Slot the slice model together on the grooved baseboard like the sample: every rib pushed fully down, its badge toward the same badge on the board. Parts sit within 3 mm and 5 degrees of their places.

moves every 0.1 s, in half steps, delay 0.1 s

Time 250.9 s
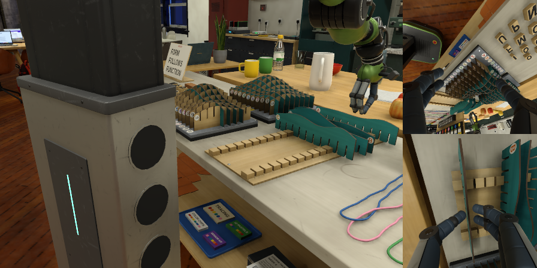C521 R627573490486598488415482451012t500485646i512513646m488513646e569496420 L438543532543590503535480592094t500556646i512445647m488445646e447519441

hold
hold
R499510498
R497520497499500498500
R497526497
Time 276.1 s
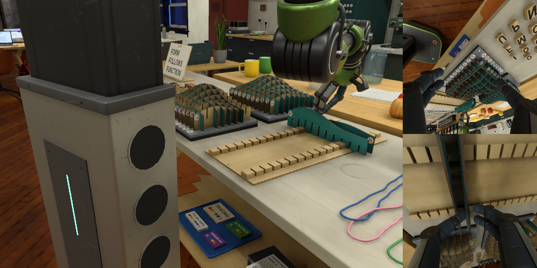C521 R592570480468593520418484445012t500485646i512514646m488514647e546517388 L438543532543590503535480592094t500556646i512445647m488445646e447519441

R497526497
R499520498
R499514498t500505500i500497501m500495500
Rt500506500i500496501m500494500
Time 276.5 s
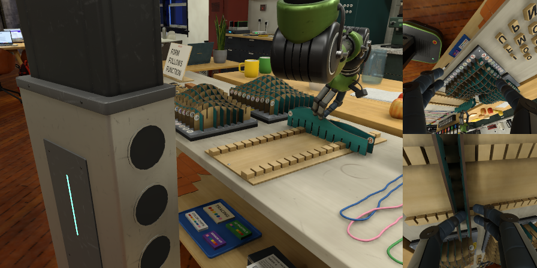C521 R592574479468593519418483445011t500485646i512514646m488514647e546517388 L438543532543590503535480592094t500556646i512445647m488445646e447519441

Rt500506500i500495500
Rt500506500i500494500m500494500
R500498497t500501500i500494500m500499500
R500490497t500502499i500499499m500498499
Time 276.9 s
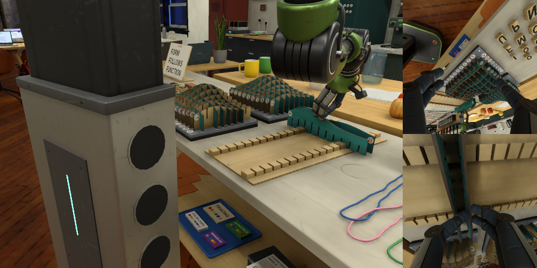C521 R592574480468593520418484445001t500491647i512509648m488509648e546517388 L438543532543590503535480592094t500556646i512445647m488445646e447519441

R500478497t500512493i500492495m500490495
R500458497t500523487i500485491m500482491
R500440497t500528483i500479489m500477488
R500416497t500526484
